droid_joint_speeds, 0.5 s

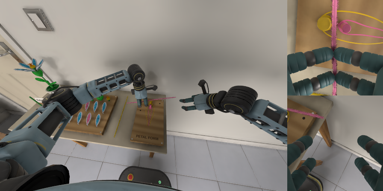R joints 44 71 -46 135 -119 67 -57, 468 -188 119, 54 29 -79, 46 -89 0, 60, tips 19 -38 131, 19 38 131, -19 38 131, -19 -37 131. L joints 68 27 -72 92 -106 90 -110, 492 54 41, 2 -15 -99, -99 -17 0, 0, tips 19 6 109, 19 -10 109, -19 -8 109, -19 8 109. Torso joints 604. Base. Head 7 48. Camera 131 9 522, 66 8 -75, 12 -99 0

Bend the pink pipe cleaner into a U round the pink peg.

[0.00, 0.00, 0.00, 0.00, 0.00, 0.00, 0.00, 0.46, 0.000, 0.000, 0.000, 0.000, 0.000, 0.000, 0.000, 0.000, 0.000, 0.000, 0.000, 0.000, 0.00, -0.16, -0.18, -0.17, -0.14, 0.07, 0.02, 1.00, 0.000, 0.000, 0.000, 0.000, 0.000, 0.000, 0.000, 0.000, 0.000, 0.000, 0.000, 0.000, 0.000, 0.000, 0.000, 0.000, 0.00, 0.00]
